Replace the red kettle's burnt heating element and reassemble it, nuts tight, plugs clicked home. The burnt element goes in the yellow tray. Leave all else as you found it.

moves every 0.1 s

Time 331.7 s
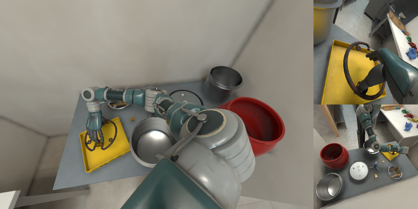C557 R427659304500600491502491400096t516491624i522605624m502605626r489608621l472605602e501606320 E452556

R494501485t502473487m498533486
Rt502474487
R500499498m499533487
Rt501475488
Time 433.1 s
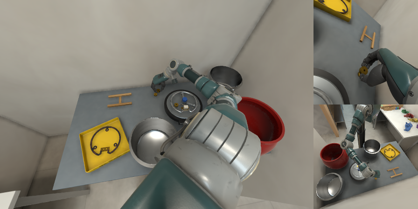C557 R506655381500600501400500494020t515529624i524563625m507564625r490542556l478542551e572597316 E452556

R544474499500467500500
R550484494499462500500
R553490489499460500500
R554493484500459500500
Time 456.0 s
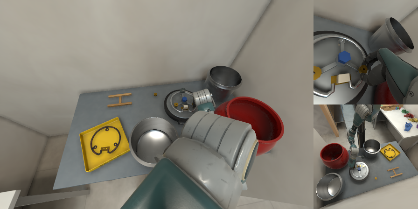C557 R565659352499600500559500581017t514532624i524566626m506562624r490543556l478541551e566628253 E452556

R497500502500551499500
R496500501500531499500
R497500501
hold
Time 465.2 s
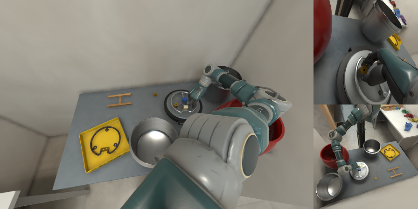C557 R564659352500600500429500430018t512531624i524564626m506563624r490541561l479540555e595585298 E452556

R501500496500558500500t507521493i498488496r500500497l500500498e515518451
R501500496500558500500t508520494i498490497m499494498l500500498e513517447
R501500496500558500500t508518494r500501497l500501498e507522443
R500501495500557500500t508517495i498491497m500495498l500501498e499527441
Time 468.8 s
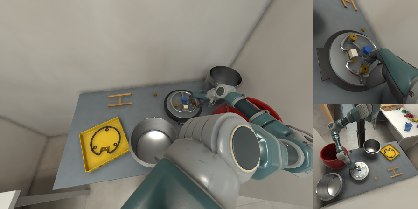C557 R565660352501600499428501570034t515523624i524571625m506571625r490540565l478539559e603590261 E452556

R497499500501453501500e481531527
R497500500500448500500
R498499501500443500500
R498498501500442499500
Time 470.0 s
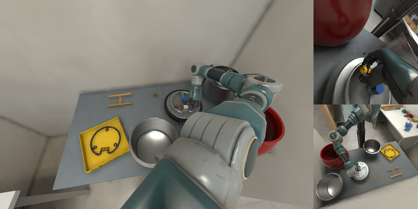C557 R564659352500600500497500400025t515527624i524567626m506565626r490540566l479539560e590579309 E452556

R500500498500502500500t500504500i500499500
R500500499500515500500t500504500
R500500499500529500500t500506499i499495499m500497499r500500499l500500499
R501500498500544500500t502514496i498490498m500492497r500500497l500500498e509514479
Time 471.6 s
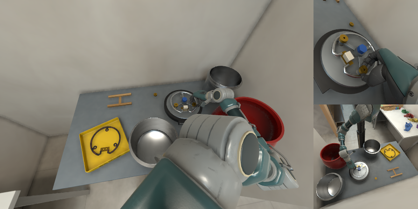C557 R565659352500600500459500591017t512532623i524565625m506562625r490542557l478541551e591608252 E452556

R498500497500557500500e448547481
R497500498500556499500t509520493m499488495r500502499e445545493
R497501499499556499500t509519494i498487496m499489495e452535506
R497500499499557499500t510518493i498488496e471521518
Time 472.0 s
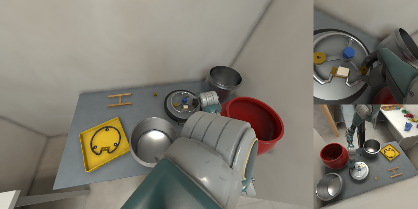C557 R565659352499600500535500594016t510532623i524564625m507562625r490543556l478541551e572625248 E452556

R498500499500559499500t512518494i498490497e472519528
R497499500500559499500t514517495m499492497
R495498502500548499500t514517494i498488496m499498499
R494498503500527499500t514514495i498489496m500499500
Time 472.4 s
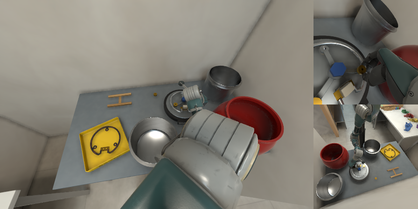C557 R565660351500600500588500548008t509536622i524564625m505554622r490543556l478541551e557633259 E452556

Rt507512497i498489497
Rt506509498i499491498m500499501
Rt506506499i499492498m500501501
R496498503t506503500i499493499m500502502
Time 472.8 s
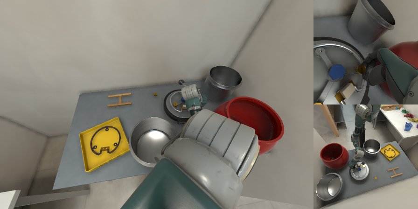C557 R565659351500600500590500544007t509537622i524563625m506554622r490543556l478541551e554634261 E452556

Rt506501501i499495499m500503502
Rt506499501m500503501r500499501l500500501
Rt506498501i499496499m500503501
R495499503t506498501i500498499m501503501r500499502
R494500504500498500500t506493501i500503500m501508501l500500503
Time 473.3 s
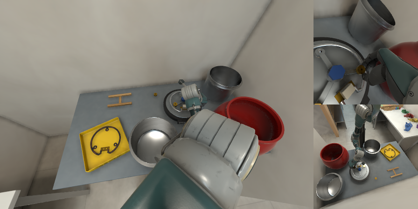C557 R565659352500600500590500544011t509534623i524563626m506558625r490542557l478541552e554634261 E452556

R494500504500492500500t506488501i500508500m500513501r500499505l501499504
R495499503500484500500t506488501i500508500m500512500r500499504l501498506e517493492
R498499501500470500500t502492500i500506499e533486482
R500499499500455500500t500497500i500503500m500503500r500500502l501499503
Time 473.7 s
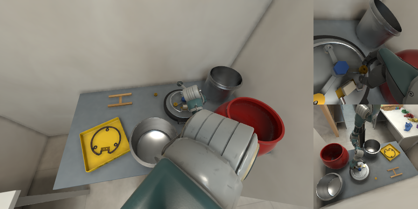C557 R564660352500600500582500557033t515523624i524571626m506571625r490541562l479540557e561631257 E452556

R501500498500446500500i500501500r500500502l500500502
R501499499501443500500r500500502e565454479
R500499500501443501500r500500502
R500499500501443501500
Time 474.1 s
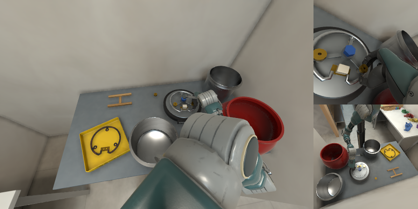C557 R564660353501600499512501599037t515521624i524573625m506572625r490541564l478539560e585614250 E452556

R500499500501447501500
R500498500501452501500r500499501
R499499500500456500500i500499500e527454532
R498499500500457500500e508484527
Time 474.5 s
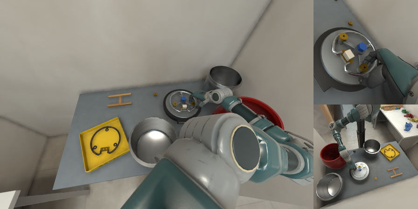C557 R564660352500600500452500588038t515521624i523575626m506572625r490541565l478539560e603590259 E452556

R496499499500457501500e494511522
R494499497500454501500i502495499e485527523
R493499495499448501500i503494499e485521535
R493498494499443501500
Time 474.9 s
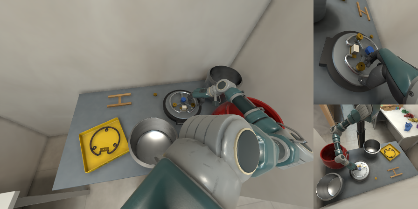C557 R564660353501600501411500546037t515521624i520573625m506572625r490540566l478539560e599596267 E452556

R496498496500441500500
R499499500500441500500i502499500
R499500502499441500500i501500500
R499499502499442499500e486474558
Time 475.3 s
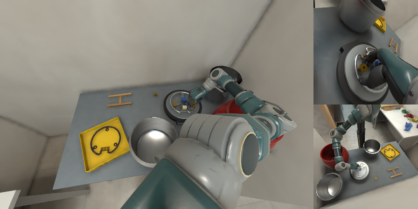C557 R563660352500600500410500457037t515521624i525573625m506572625r490540566l478539560e596591290 E452556

R499498501500442499500
R499498500500442499500i499498500e483474546
R499498500500442499500i499496500
R500498500500448499500
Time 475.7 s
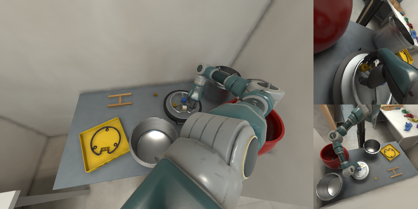C557 R563660353500600500469500405038t515521624i525575626m506573625r490540566l478539560e591581307 E452556

R501498500500467500500i499495500
R501499500500487500500
Ri499494499
Ri499494498m501498499
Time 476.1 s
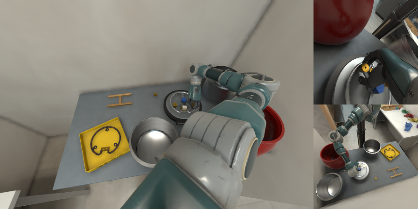C557 R563660353499600500498500400038t515521624i524574626m506574626r490540566l478539560e589579311 E452556

R500499499t500499500
R499499495
R498498492
R497498493
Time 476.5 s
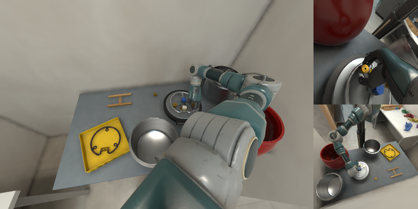C557 R562660351500600500497500400036t515520624i523571625m507572625r490540566l478539560e590579310 E452556

Ri500498500m500500501
Ri500503501m500501500
R500499498
Ri500503501
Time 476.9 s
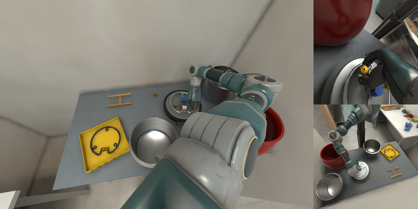C557 R562659351500600500497500400037t515520624i523571625m507573625r490540566l478539560e590579310 E452556

hold
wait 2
R500499498
R501499497
hold
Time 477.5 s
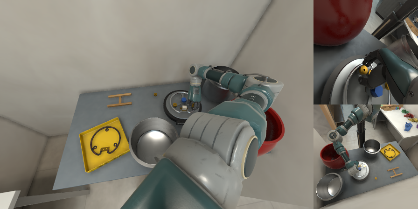C557 R562659350500600500497500400038t515520624i523573626m507573625r490540566l478539560e590579309 E452556

hold
hold
Rt500503500i500496499m499498500
R499500498t500509500i500494499m499492500
Rt500511500i500495500m500490500
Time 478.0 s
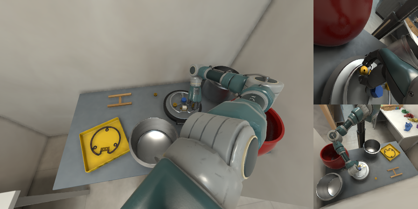C557 R562659350500600500497500400031t515523624i523569625m506570625r490540566l478539560e590579309 E452556

R500499498500503500500t500504500i500496500m500496500
R500499498500510500500t500498500i500496500m500496500e501501498
R500499498500520500500i500496500
R500500498500537500500t501510498i500497499m500496499r500500499l501500499
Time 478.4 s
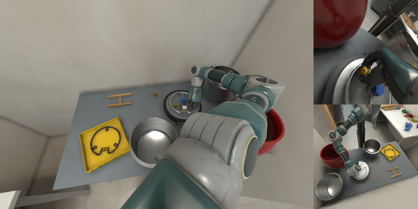C557 R562660350500600500484500401024t515526624i523565625m506564625r490540566l478539560e591580307 E452556

R501500497500552500500t502520495i499494498m500493497r500500497l501500497
R502500497500560500500t503527491i499490496m499490495e515522460
R502500497500558500500m499489495r500500497l501500497
R501499497500538501500t508525491i498491497m499486494r500500497
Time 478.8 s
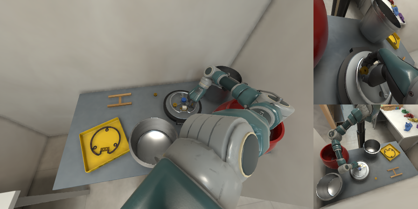C557 R563660350500600500420500440017t508531623i524562624m506564625r490540563l479539557e596588293 E452556

Rt513523492l500500498
R499499499501503500500t516523493m500485494r500500497l500500498
Rt517523493l500500498
Rt517523492r500501497l500501498
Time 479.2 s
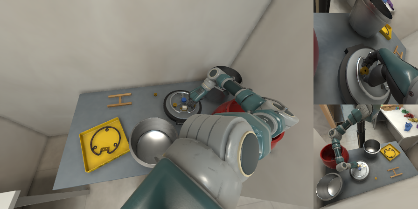C557 R563659350499600500412500452017t507531623i524562624m506564625r490540559l479540554e598590289 E452556

R500500498500501499500
R500500498500510500500
R500500498500521500500t517524492i498490497r499501499l500501498
R501500497500535500500e506509470
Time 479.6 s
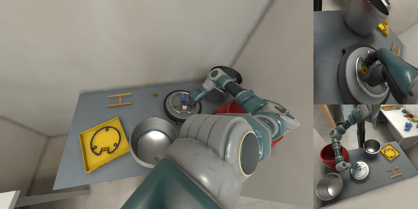C557 R563659350500600500407500464017t508531623i524563624m506563625r490541557l478541552e598591285 E452556

R501500497500546500500
R501500496500553500500t518522492m499488495r500501499e502519449
R502501496500555500500t518521493i498491497e495525446
R502501496499556500500t518520493r500502499e492522449
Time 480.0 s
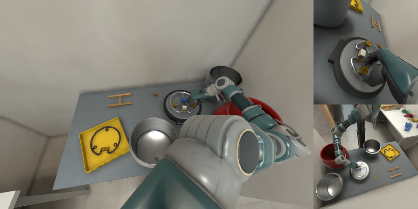C557 R563659350500600501405500531017t507532623i524563625m506565625r490542556l478541551e599597267 E452556

R501501496499552500500t518519494i497491497
R501501498501534500500i497490497
R503501501501515499500t502516494i498490497m499481492
Rt493512495i499493498m500485494
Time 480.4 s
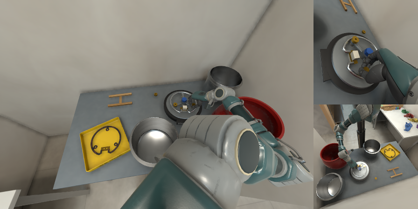C557 R563659350499600500430499572005t527543620i523559624m505566626r490543556l478541551e598602255 E452556

Rt492511496i499493498m500485495
Rt492510496
Rt492508497i499496498m500486495
Rt492504499i499498499m500488496
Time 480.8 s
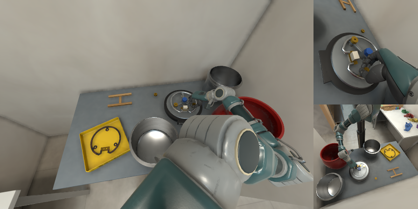C557 R563659350499600500431499572004t525543621i523558624m505566626r490543556l478541551e597602255 E452556

Rt492500500i499500500m501490497
Rt491497501i500502501m501492498
Rt492496501i500503501m501493498
R501501499t492495502r500499501l500500501
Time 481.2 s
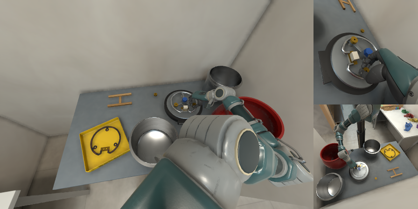C557 R563659350499600500431499573008t524540622i523560624m506566626r490543556l478541551e597601255 E452556

R500501498t491492502i500505501m500497499r500499502
R499501497t491486502i501509501m500504499r500498506l501498505
R498501497t492483502i501512501m500508499r500499506l501497505
R498500498t495486501m500507499r500499504l501498506
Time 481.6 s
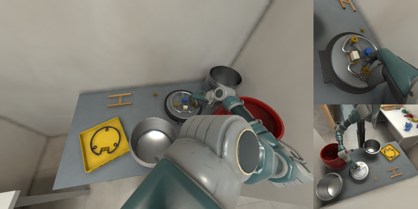C557 R563659350500600500431500573028t516527624i524569626m506570626r490541561l479539555e597601255 E452556

R498493499t499492500i500505500m500505500r500500502
R498487500t500497500m500502500r500500502l500501503e497503500
R498484500r500500502l500500501e494508499
R498485500r500500502l500500501e495507500
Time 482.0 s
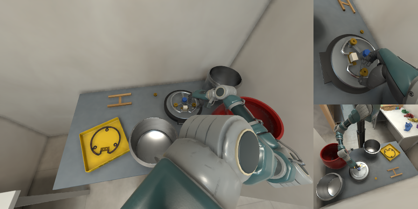C557 R562655349500600500431500572041t515519625i524574626m506575625r490541564l479539559e596603254 E452556

R499490499
Rr500499501
Rr500499501
R499500500
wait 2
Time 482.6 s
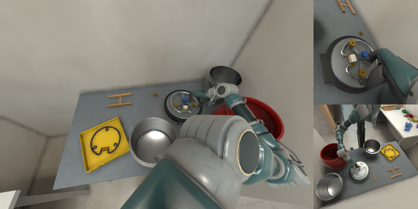C557 R563653349500600500431500572041t515519625i524574626m506575625r490540566l478539560e595603254 E452556

R498500501
hold
hold
hold
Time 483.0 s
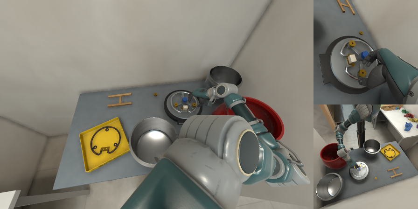C557 R562653350500600500431500572041t515519625i524574626m506575625r490540566l478539560e595603254 E452556

R497490500t500502500i500499500m500499500
R494480503500499500500
R481478511500494500500
R467484520500490500500m500499500
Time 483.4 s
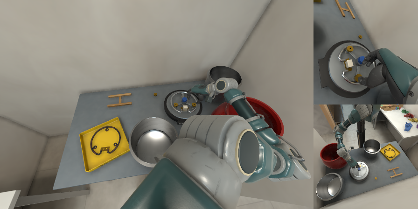C557 R558646353500600500427500569038t515520625i524573626m506574625r490540566l478539560e597602258 E452556

R455493528500487500500
R451500532500486500500
R449504532500485500500
R449504531500485500500
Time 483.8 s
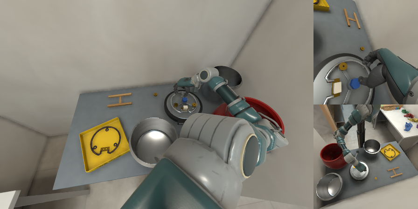C557 R538647365500600499415500553038t515520625i524573626m506573625r490540566l478539560e594601278 E452556

R449504531501485500500
R450505531501485500500
R450507530501485500500
R452510530501486500500
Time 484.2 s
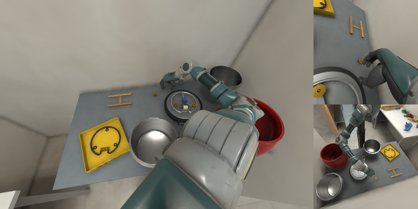C557 R518650378501600500406501533038t515520625i524573626m506573625r490540566l478539560e585599301 E452556

R456519528501487501500
R461530525500488501500
R468540518500491501500
R475544513501493501500
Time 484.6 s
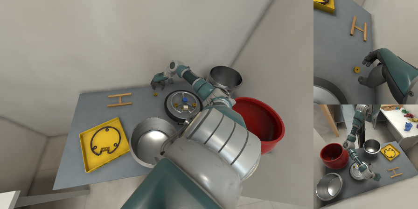C557 R503663388500600499402500519038t515520625i524573626m506573625r490540566l478539560e568602315 E452556

R483538507501495500500
R489528504501497500500
R494514501
R498505499
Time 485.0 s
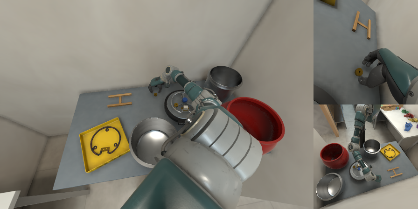C557 R499673390500600500401500515038t515520625i524573626m506573625r490540566l478539560e557607317 E452556

hold
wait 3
R501498498
R502498498
hold
